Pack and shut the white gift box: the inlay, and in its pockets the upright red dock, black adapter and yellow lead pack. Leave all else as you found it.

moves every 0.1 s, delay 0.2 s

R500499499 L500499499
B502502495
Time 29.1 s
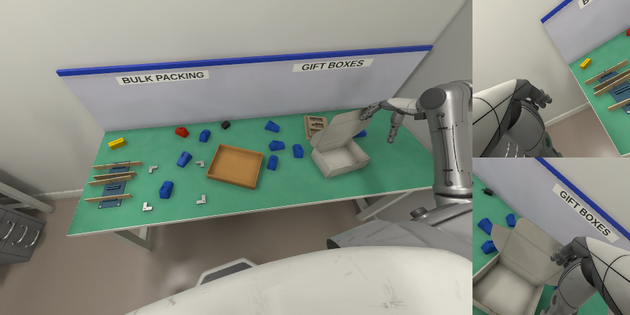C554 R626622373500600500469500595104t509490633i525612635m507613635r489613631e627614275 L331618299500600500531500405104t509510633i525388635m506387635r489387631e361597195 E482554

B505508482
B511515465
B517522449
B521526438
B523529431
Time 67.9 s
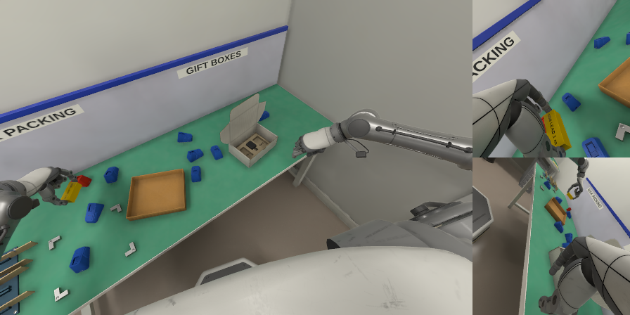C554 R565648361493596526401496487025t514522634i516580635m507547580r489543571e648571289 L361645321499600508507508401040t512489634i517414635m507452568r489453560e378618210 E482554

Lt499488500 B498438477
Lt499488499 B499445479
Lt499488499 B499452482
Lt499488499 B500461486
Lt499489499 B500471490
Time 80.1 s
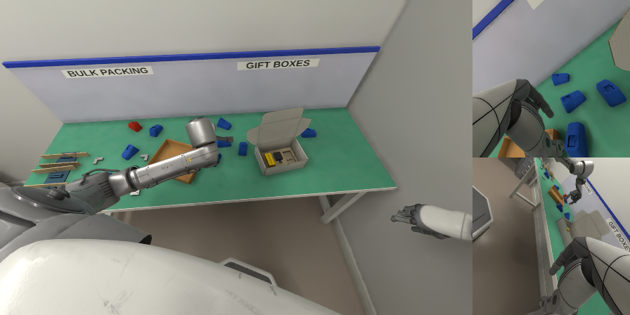C554 R630648295510596525414496551025t514522634i516580635m507547580r489543571e649571189 L472651377496600503505504400027t514480634i517421636m507453580r489456571e399619307 E520554

L449500525503518502500
L450500525503518502500i500501500
L450500525503518502500
L449501524503518502500e473456497
L449500524504519501500
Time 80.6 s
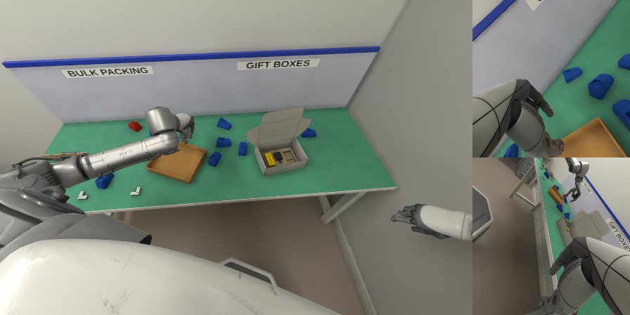C554 R630648295510596525414496551025t514522634i516580635m507547580r489543571e649571190 L447651390493599510472507404027t514479634i517419636m507453580r489456571e376599302 E520554

L449500524504519501500
L450501523503517501500
L452500522503515501500
L454500520503513500500
L455499519502508500500
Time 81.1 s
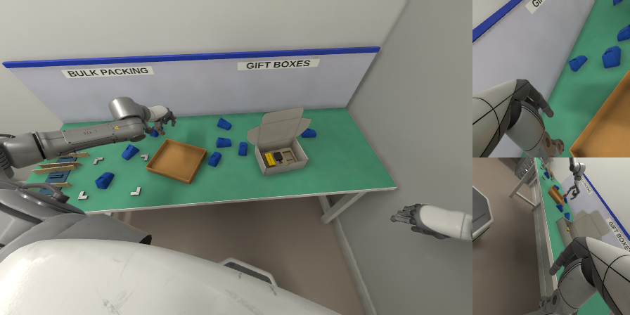C554 R630648295510596525414496551025t514522634i516580635m507547580r489543571e649572190 L421652403494598517442511419027t514479634i517420636m507453580r489456571e366576303 E520554

L456498518e507477516
L457499517500501501500e505504506
L455502515
L452502516
L452504514500500500500
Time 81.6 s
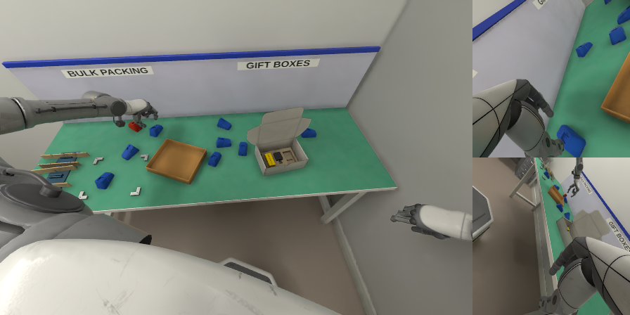C554 R630648295510596525414496551025t514522634i516580635m507547580r489543571e649571189 L396652414496598521432513428027t514479634i517420636m507453580r489456571e368564312 E520554

L457505511
L469507506
L482506503
L492504501
hold
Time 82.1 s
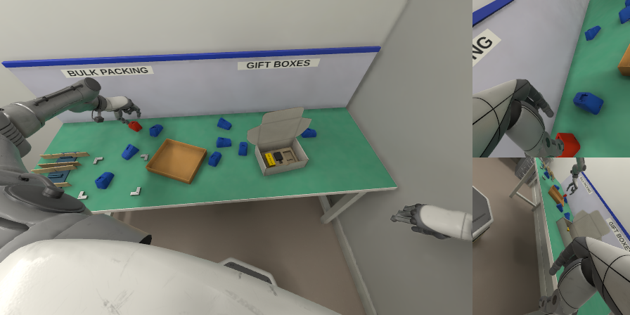C554 R630647295510596525414496551025t514522634i516580635m507547580r489543571e649571189 L375655420497598521432513428027t514479634i517420636m507453580r489456571e373575315 E520554

hold
L500498499500500500500
hold
hold
L501490499500499500500
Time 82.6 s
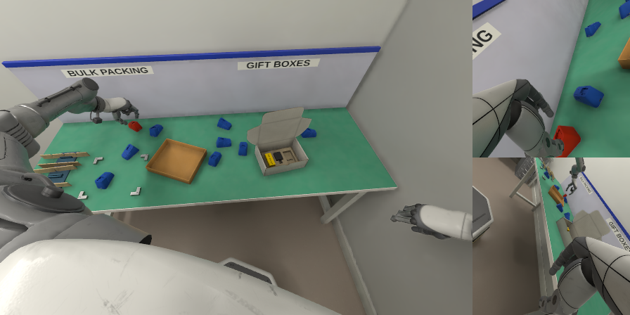C554 R630647295510596525414496551025t514522634i516580635m507547580r489543571e649571189 L374656420496598521432513428027t514479634i517420636m507453580r489456571e374576315 E520554

L501481499500497500500
L500473500500494500500e490473495
L500473500500492500500e490472495
L500481503500492500500
L500496504500494500500
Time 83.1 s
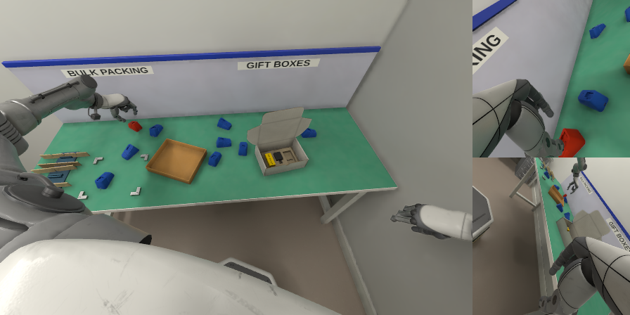C554 R630648295510596525414496551025t514522634i516580635m507547580r489543571e649571189 L374650421496598520435513425027t514479634i517420636m507453580r489456571e371570314 E520554

L499510506501494500500
L499520505501492500500
L500522502500493501500
L501518500500495501500
L500510499501497500500
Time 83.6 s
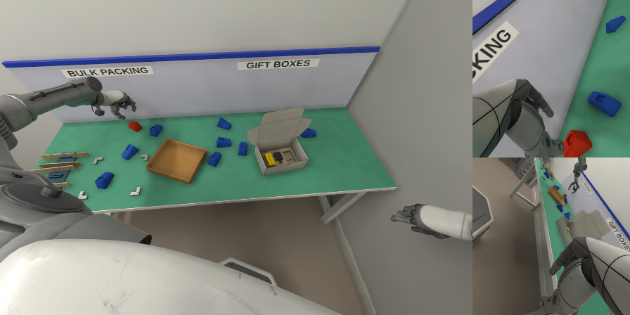C554 R630648295510596525414496551025t514522634i516580635m507547580r489543571e649571189 L374651423493598520447513416027t514479634i517420636m507453580r489456571e371569315 E520554

hold
hold
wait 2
L501499499
L502498499
hold
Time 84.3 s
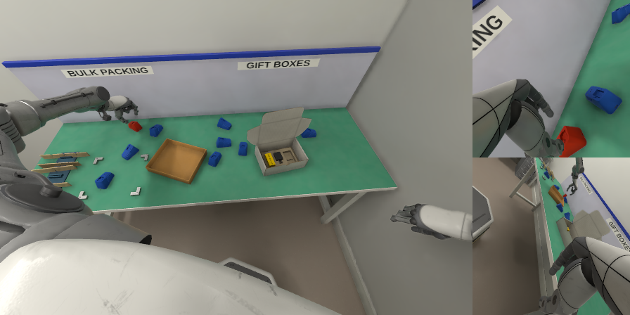C554 R630648295510596525414496551025t514522634i516580635m507547580r489543571e649571189 L373655423492598520450513415027t514479634i517420636m507453580r489456571e372570315 E520554

hold
hold
L499506499
L499513499499500501500
L499518499
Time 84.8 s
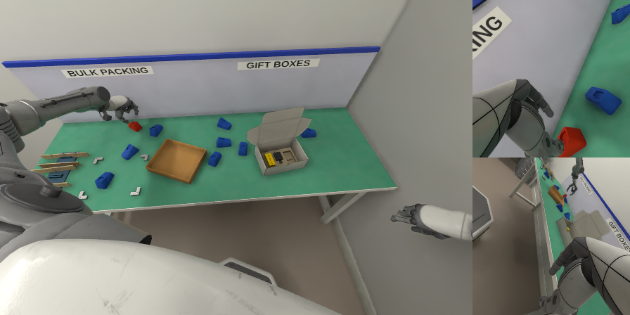C554 R630648295510596525414496551025t514522634i516580635m507547580r489543571e649571189 L374655423492598520450513415027t514479634i517420636m507453580r489456571e372570315 E520554

L499517499
L499516498
L500512499
L500506499
hold
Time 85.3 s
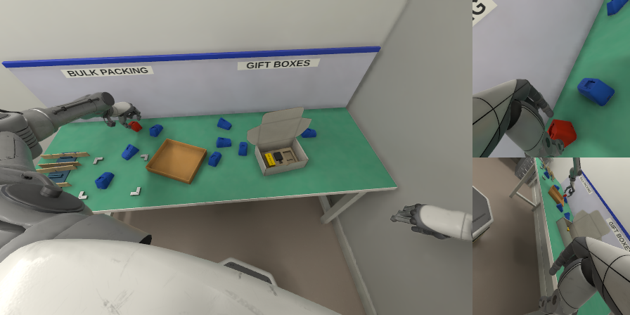C554 R630648295510596525414496551025t514522634i516580635m507547580r489543571e649571189 L373664423491598519449512415027t514479634i517420636m507453580r489456571e375577316 E520554

hold
Lt500498500i499502500
Lt501495500i500505500
Li500506500
Lt501496500i500506500
Lt501496500i500506500
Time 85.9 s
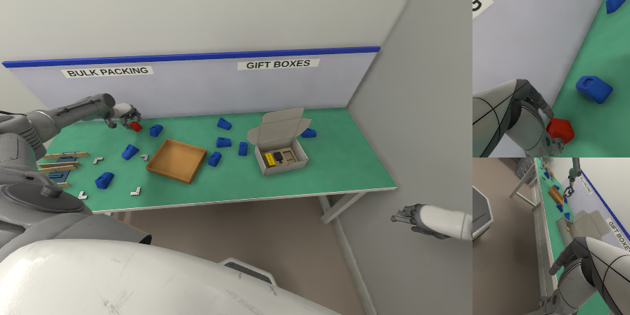C554 R630648295510596525414496551025t514522634i516580635m507547580r489543571e649571189 L373665423491598519449512415021t514475634i517424636m507453580r489456571e376578317 E520554

Lt501496500i500506500
Lt501496500i500501499
Lt500500499i500503499
Lt500493498i501510497m500500499r500500499
Lt501485496i502518495m500500496r500500497
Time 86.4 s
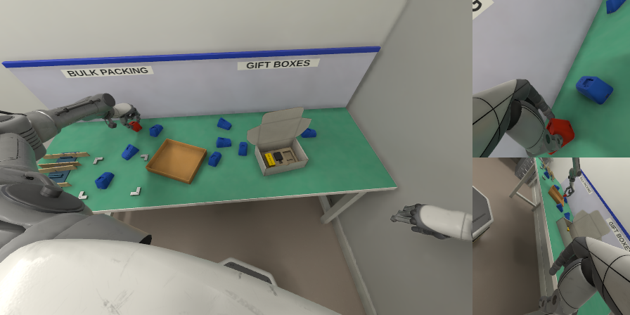C554 R630648295510596525414496551025t514522634i516580635m507547580r489543571e649571189 L373665423491598519449512415015t515472634i516428636m507452580r489456571e376578317 E520554

Lt502479495i503521494
Lt502479494i503519494m500500497r500500497
Lt502480494m500500497r500500497
Lt501480495m500500497r500500497
Lt501481495m500500497r500500497
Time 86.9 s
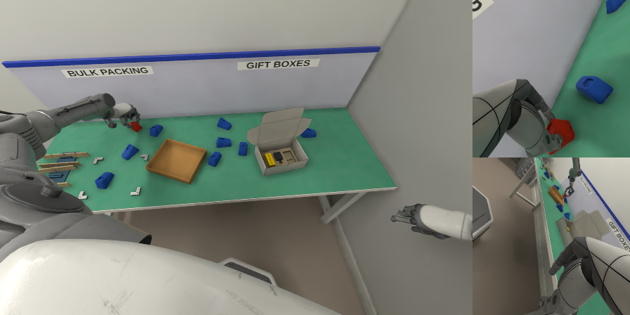C554 R630648295510596525414496551025t514522634i516580635m507547580r489543571e649571189 L373665423491598519449512415013t515471634i516431635m507452576r489456567e376578317 E520554

L501498499t501481495m500500497r500499497
L501490499t501480494m500500497r500499497
L503480498t501480494m500500497r500499497e492480499
L513470493t501480494m500500497r500499498
L524466487t501480494m500499497
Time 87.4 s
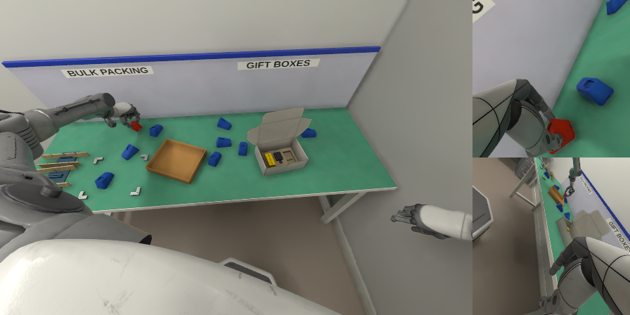C554 R630647295510596525414496551025t514522634i516580635m507547580r489543571e649571189 L374662423491598519449512415014t515471634i517431635m507452571r489455562e374574316 E520554

L530472482500499500500t501480494r500499499
L532481480500500499500t501480494e488478487
L536486479t501480494e486501478
L540486477t501480494e486512476
L545485474t501480494
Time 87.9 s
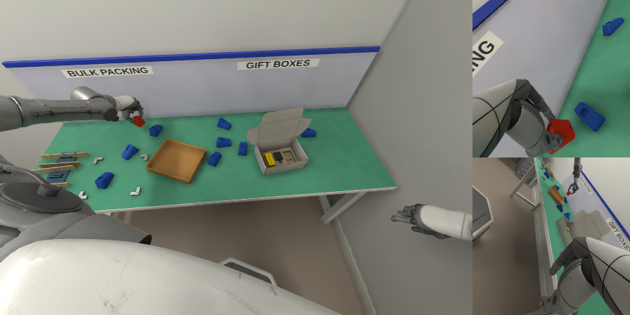C554 R630648295510596525414496551025t514522634i516580635m507547580r489543571e649571189 L386650416491598519449511415014t515471634i516431635m507451568r489454560e368559313 E520554

L548485473t501480494
L549486472501501499500t501480494
L549488471501503499500t501480494
L548490470501505500500t501480494
L548491470501507500500t501480494
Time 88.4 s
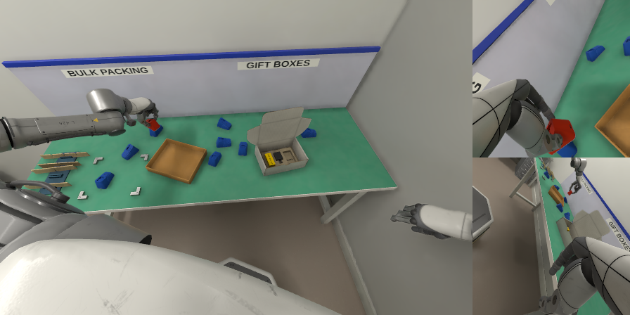C554 R630647295510596525414496551025t514522634i516580635m507547580r489543571e649571189 L410643403491598520449512415014t515471634i516431635m507451568r489454560e362564301 E520554

L548493469501509499500t501480494
L547494469502509499500t501480494
L547494468502509499500t501480494
L547495468501509499500t501480494
L547496468501509499500t501480494
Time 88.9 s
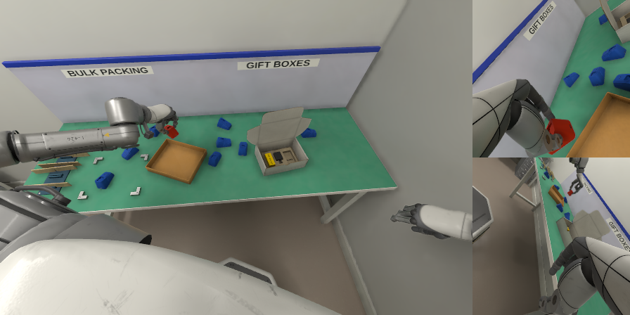C554 R630647295510596525414496551025t514522634i516580635m507547580r489543571e649571190 L438639386494597524437515424014t515471634i516431635m507451568r489454560e362572298 E520554

L548497468502509499500t501480494
L548498468502509499500t501480494
L548499471501509499500t501480494
L550500474501509499500t501480494e520526516
L552501477501509499500t501480494
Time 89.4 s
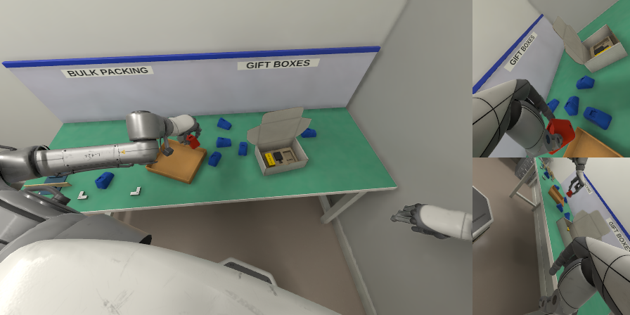C554 R630647295510596525414496551025t514522634i516580635m507547580r489543571e649571190 L460638372499596527427518434014t515471634i516431635m507451568r489454560e365581299 E520554

L553501480501510499500t501480494
L554501484502510499500t501480494
L555501488502509499500t501480494
L555502493501509499500t501480494
L555503497501509499500t501480494
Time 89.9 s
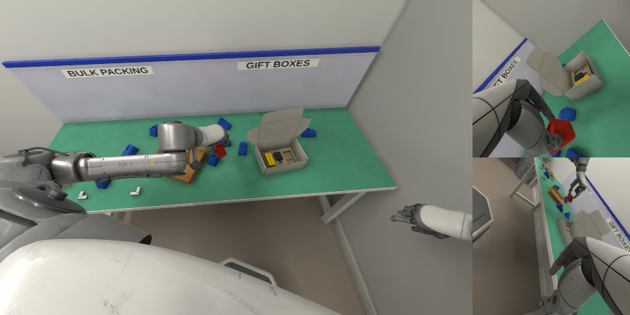C554 R630648295510596525414496551025t514522634i516580635m507547580r489543571e649571190 L488639363504595530417520448014t515471634i516431635m507451568r489454560e378597308 E520554

L555503501501509498500t501480494
L556503503502509498500t501480494
L555503505502509498500t501480494
L554504507502508498500t501480494e545506523
L553506510501508498500t501480494e545503521
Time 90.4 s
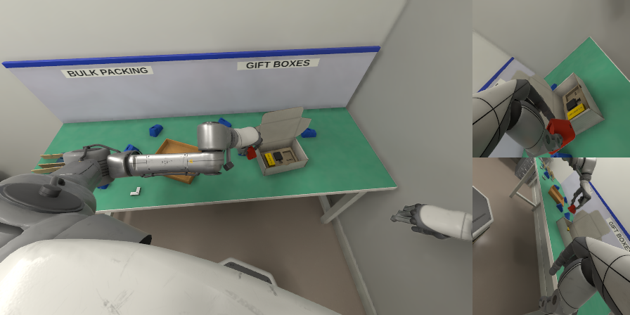C554 R630648295510596525414496551025t514522634i516580635m507547580r489543571e648571189 L520642363511594531410523463014t515471634i516431635m507451568r489454560e406610323 E520554

L553508511501508498500t501480494e546503518
L553510512501507498500t501480494
L551513513501505499500t501480494
L546518513t501480494
L539523511t501480494
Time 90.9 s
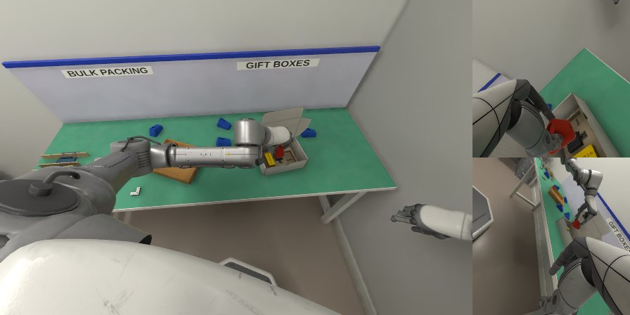C554 R630648295510596525414496551025t514522634i516580635m507547580r489543571e648571189 L548647369516594531406524475014t515471634i516431635m507451568r489454560e430611332 E520554

L524523507t501480494
L511519504t501480494
L501511502t501480494
L498504501t501480494
Lt501480494
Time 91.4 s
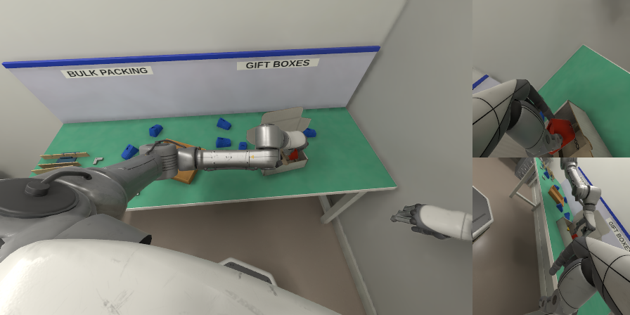C554 R629648295510596525414496551025t514522634i516580635m507547580r489543571e648571189 L560657372517594531406525476014t515471634i516431635m507451568r489454560e443615330 E520554

L499499500500500499500t501480494
Lt501480494
Lt501480494
Lt501480494
Lt501480494
L498499499t501480494
L497499500t501480494
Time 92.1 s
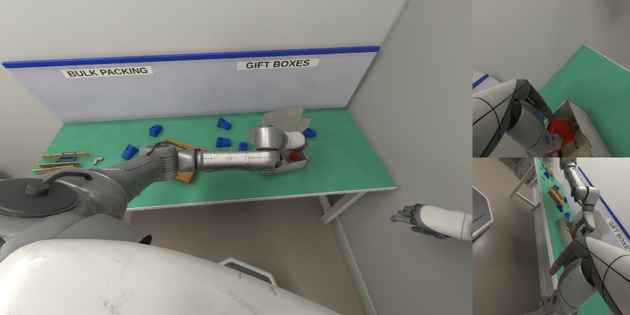C554 R630648295510596525414496551025t514522634i516580635m507547580r489543571e648571189 L560657372517594531406525476014t515471634i516431635m507451568r489454560e443616330 E520554

Lt501480494
Lt501480494
Lt501480494
Lt501480494
L499501498501500500500t501480494
L498506496502500501500t501480494
L498509496t500480494
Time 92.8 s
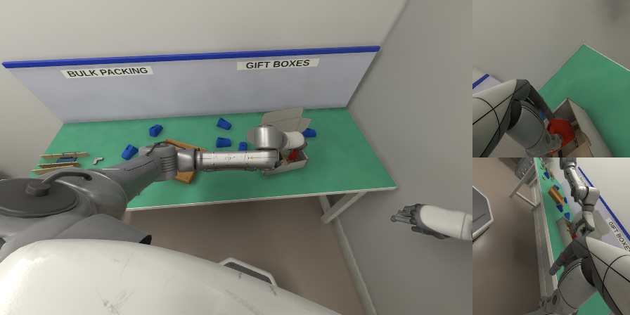C554 R630648295510596525414496551025t514522634i516580635m507547580r489543571e648571189 L560657373517594531406525476014t515471634i516431635m507451568r489454560e442616330 E520554

L499507497501500501500t500480494
L499504498t500480494
L498502498t500480494
L497500498t500480494
L497499497t500480494
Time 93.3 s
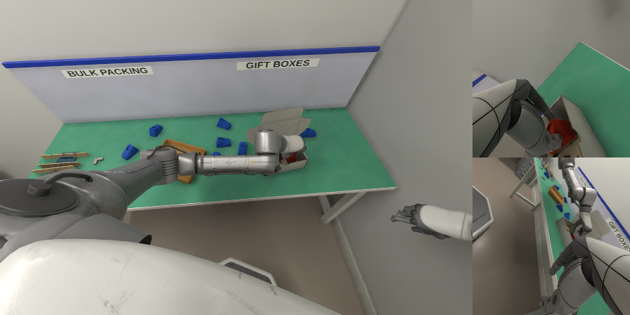C554 R630648295510596525414496551025t514522634i516580635m507547580r489543571e648571189 L560661371516593533406524476014t515471634i516431635m507451568r489454560e443618328 E520554

L498499498499500501500t500480494
L501500501496500505500t500480494
L503501503493499507500t500480494
L504501504492499508500t500480494
L502502503494500506500t500480494
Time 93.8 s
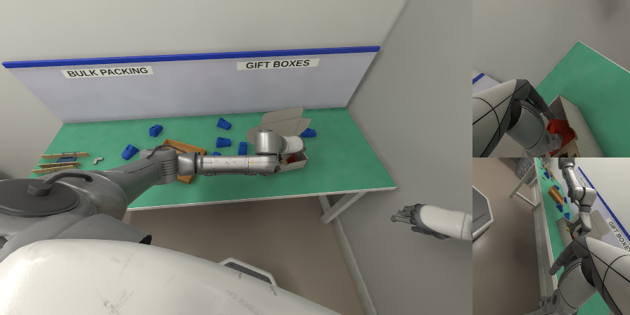C554 R630648295510596525414496551025t514522634i516580635m507547580r489543571e648571189 L559661371513594530405521476014t515471634i516431635m507451568r489454560e443617329 E520554

L501504502497500503500t500480494
L499505501t500480494
Lt500480494
Lt500480494
Lt500480494
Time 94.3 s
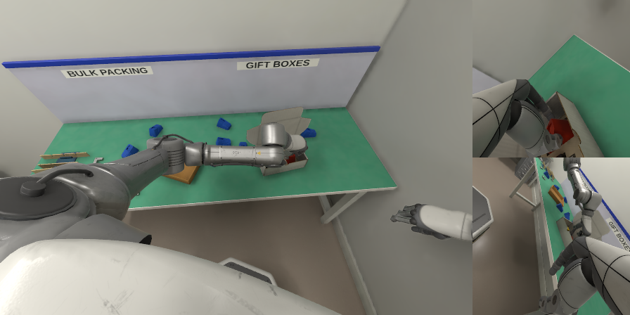C554 R630648295510596525414496551025t514522634i516580635m507547580r489543571e648571189 L560664372505597522404511473014t515471634i516431635m507451568r489454560e448612333 E520554

Lt500480494
R497498504 L499499499t500490498i502510498
R493497512 Lt500499500i500501500
R488496524 Lt500501500i500499500
R483494537
R480492546500501501500 Lt500501500i500500499
R478492551500503502500 Li500499500
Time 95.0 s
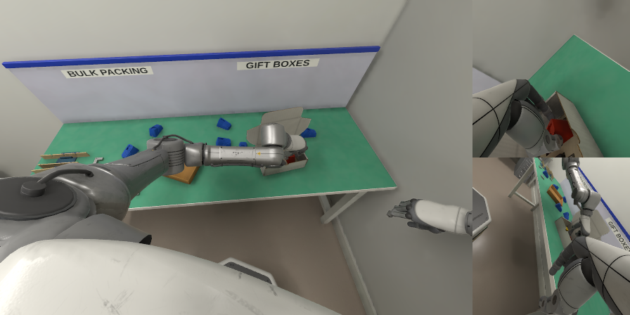C554 R627647300510596525414496551025t514522634i516580635m507547580r489543571e648575193 L560664372505597522404511473016t515473634i516429636m507451568r489454560e448612333 E520554

R477492552501506505500 L499495500t499504500i500495500m500500501r500500501
R478491552501510507500 L499486499t499506500i500492500m500501505r500502505
R478491551501512509500 L499474499500499500500t500504500i500494500m500501506r500501506
R478492551502512510500 L499462499499496501500t500501500m500500506r500501506e500484513
R478492552503513510500 L498459499498492501500t501493500i500505500m500501508r500501507e503485512
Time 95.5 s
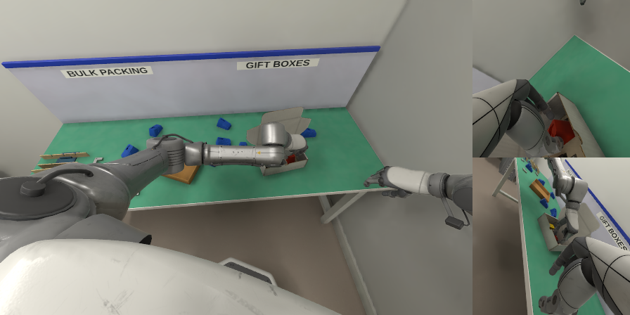C554 R617644325506597524419491558025t514522634i516580635m507547580r489543571e647589215 L560662372505597522404511473023t514477634i517424635m507452570r489455562e448611334 E520554

R478493551503513510500 L497463499497487501500e507491507
R478492551503512510500 L495468499496483501500i500505500e510495503
R479492551504512510500 L494470498496482501500t501496500i500505500
R479492551505512509500 L494471498496482501500t501496500i500505500
R479493551505512509500 L493472498496482501500t501496500i500505500
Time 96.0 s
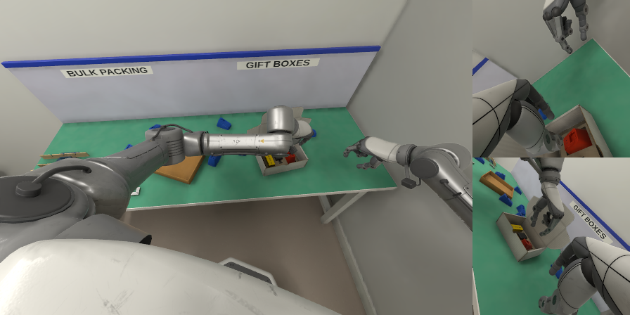C554 R604640355492596527438474574025t514522634i516580635m507547580r489543571e636603240 L559642371500598518412508454016t515471634i517426636m507453580r489456571e450606338 E520554

R479493551506512509500 L492471499496481501500t501496500i500505500
R479494551506512508500 L491472499496482501500t501496500i500505500
R479494550507512508500 L490472500496482501500t501496500i501506500
R478493550507512508500 L489472502497482500500t501496500i501506500
R478495549507511507500 L487474503497482500500t501496500i501506500
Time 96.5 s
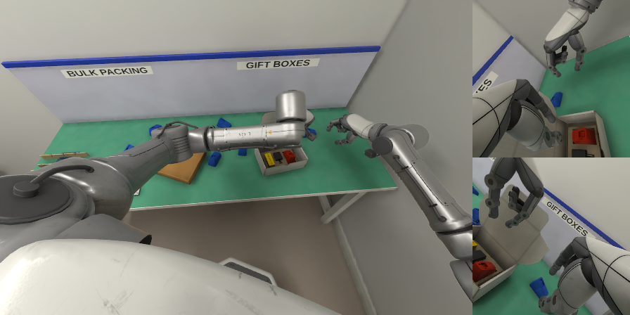C554 R593636383484592537459460582025t514522634i516580635m507547580r489543571e620612260 L555628371494599510431503428005t516465634i517435636m507453580r489456571e456604339 E520554

R478496546506509505500 L485475504496482500500t500496500i500506500
R480497538505506503500 L484476505496482499500t500496500i500506500
R483499526503504501500 L483477506496482499500t501496500
R490500513 L482479508497482499500t501496500
R496500504 L481480509497482499500t501495500e504492504
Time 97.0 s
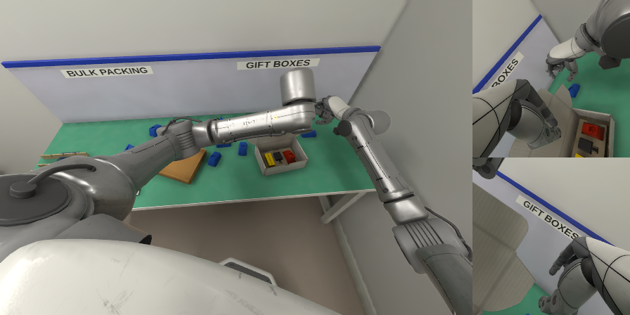C554 R582634406480586547476449583025t514522634i516580635m507547580r489543571e603614276 L548615372495600501458499409000t517459634i518443636m507453580r489456571e460602339 E520554

L481483511497482499500t500496499i500503499r500500499e502493504
L480486515497482498500t501495499i501504499m500500497r500500497e502494504
L480491519497482498500t500496498i500503499
L482496522497483498500
L486501522498487499500i501503499
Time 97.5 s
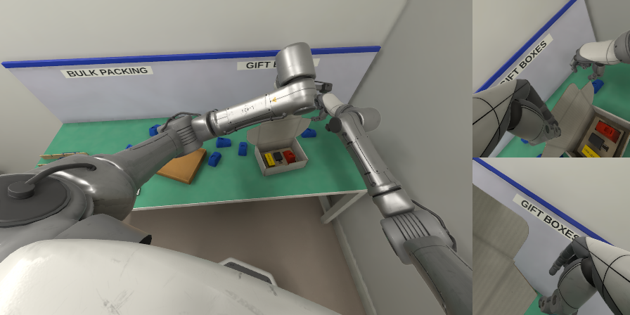C554 R580634408481586548477449583025t514522634i516580635m507547580r489543571e601614277 L539607378498600495485494401000t517458635i518445635m507453579r489456570e461600341 E520554

L490505519499492499500m500500499r500500499
L494505513t501496499
L496503505501499500500t501497499i500501500
Lm500500501r500500501
L500499499t501495498i500502499
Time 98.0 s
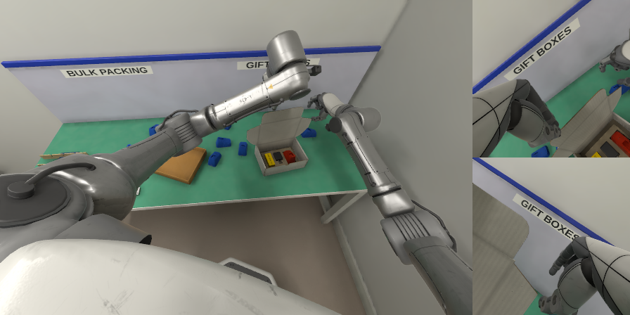C554 R580634408481586548477449583025t514522634i516580635m507547580r489543571e601614277 L533608388502600491504491401000t517459635i519446635m507453576r489456568e459599341 E520554

Li501504499m500500499r500500499
L500499499m500500498r500499498
R499499499 Lm500500497r500499498
hold
L500499498r500500499
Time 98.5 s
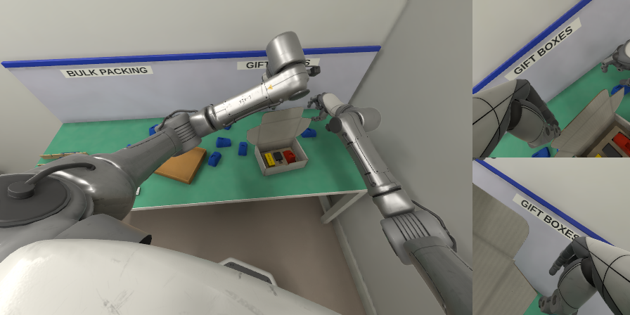C554 R580634408481586548477449583025t514522634i516580635m507547580r489543571e601614277 L533608388502600492505492400000t517458634i519445636m507453576r489456567e459599341 E520554

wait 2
Li500503499
hold
L500500499
L499505499
L498510499
L498510498
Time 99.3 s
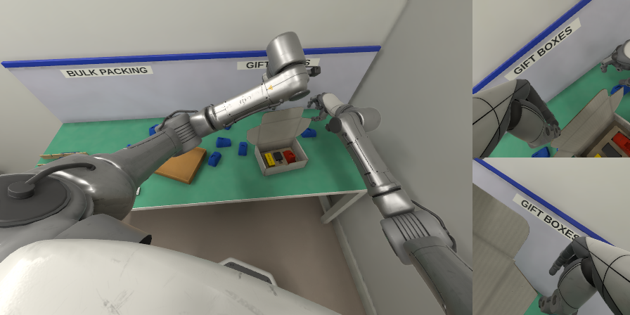C554 R580634408481586548477449583025t514522634i516580635m507547580r489543571e601614277 L533609388502600492504492400000t517458634i519445636m507453574r489455566e459599341 E520554

L499508495
L501504492
L502502490
L502502488501500500500t501497499i501506498
L503503487503500501500
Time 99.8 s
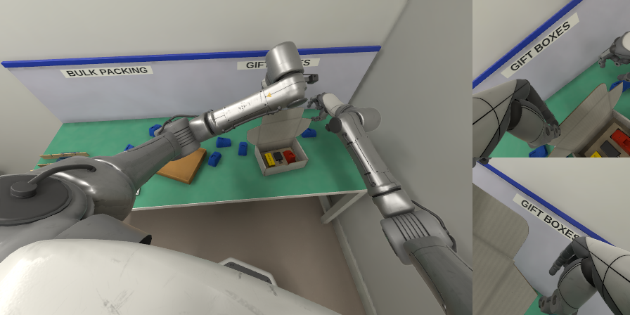C554 R580634408481586548477449583025t514522634i516580635m507547580r489543571e601614277 L533613386502600492504492400000t517458634i519445636m507453574r489455566e459602339 E520554

L503503486505500501500t501495498i501507497
L503505485507500502500
L504508483510500503500t501494499e497506496
L504512482513500504500t501494499i501507498m500500501
L504518483515500504500t501493499
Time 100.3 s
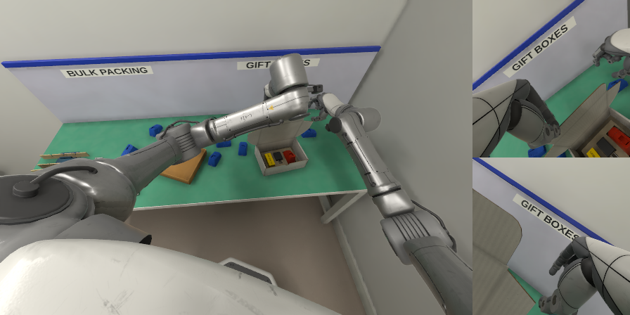C554 R580634408481586548477449583025t514522634i516580635m507547580r489543571e601614277 L534614380501600499505499400000t517457633i519448634m507453574r489455566e459605338 E520554

L503525484516500505500t501493498r500500501
L503527487516500505500t501493498
L502526490517500504500t501493498
L500524494517501504500t501493498
L499523499515501504500t501492498e494504497
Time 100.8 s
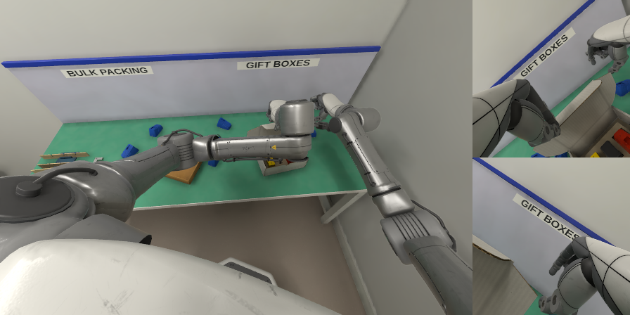C554 R580635408481586548477449583025t514522634i516580635m507547580r489543571e601614277 L536622373493597525504525403000t517457634i519448635m507453575r489456566e458609334 E520554

L498520505510500503500t501492498e496501499
L497514507506500501500t501494498i500503499
L497501503t500500499i499497501m500500501r500501501
L496486497t498511500i498484502m500500504r500501503
L495471492t497519500i498477501m500500505r500501504
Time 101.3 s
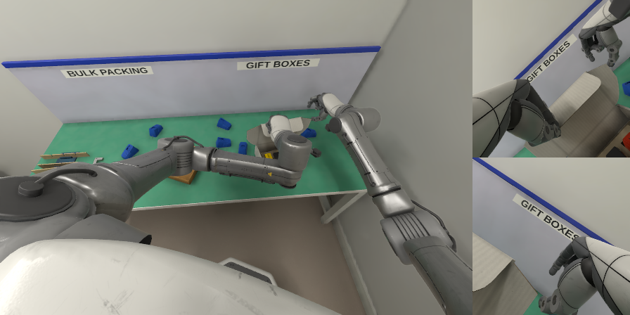C554 R580635408481586548477449583025t514522634i516580635m507547580r489543571e601614277 L536633375488589545502546411000t517458635i519447635m507453575r489455567e455612332 E520554

L495465489t497518500i498481499
L495469491i498481496r500500502
L494478494i499491498e504506495
L486492499i500497500e494512491
L477504503501499500500e480511493
